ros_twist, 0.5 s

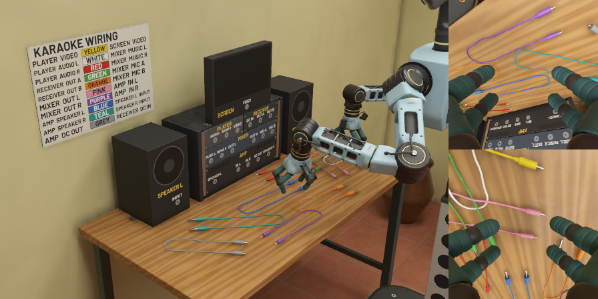R 387 -53 115, 1 3 -100, -97 23 0, 49, tips 19 -31 115, 19 35 120, -19 35 120, -19 -35 120. L 289 488 190, 27 -15 -95, 50 87 0, 59, tips 19 37 124, 19 -38 125, -19 -38 125, -19 38 125. Base. Camera -561 1775 1015, 60 -68 -41, -75 -66 -1

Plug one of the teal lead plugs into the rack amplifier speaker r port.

right_twist: {linear: {x: 0.001, y: 0.000, z: -0.019}, angular: {x: 0.00, y: 0.01, z: 0.01}}
right_gripper: {position: 0.034}
right_thumb: {thumb_x: 0.000, thumb_y: 0.006, thumb_z: -0.003}
right_index: {index_x: 0.000, index_y: -0.008, index_z: -0.004}
right_middle: {middle_x: 0.000, middle_y: -0.008, middle_z: -0.004}
right_ring: {ring_x: 0.000, ring_y: 0.008, ring_z: -0.004}
left_twist: {linear: {x: -0.001, y: 0.000, z: 0.000}, angular: {x: 0.00, y: 0.00, z: 0.00}}
left_gripper: {position: 0.039}
left_thumb: {thumb_x: 0.000, thumb_y: -0.012, thumb_z: -0.013}
left_index: {index_x: 0.000, index_y: 0.016, index_z: -0.017}
left_middle: {middle_x: 0.000, middle_y: 0.016, middle_z: -0.017}
left_ring: {ring_x: 0.000, ring_y: -0.017, ring_z: -0.017}
cmd_vel: {linear: {x: 0.000, y: 0.000}, angular: {z: 0.000}}
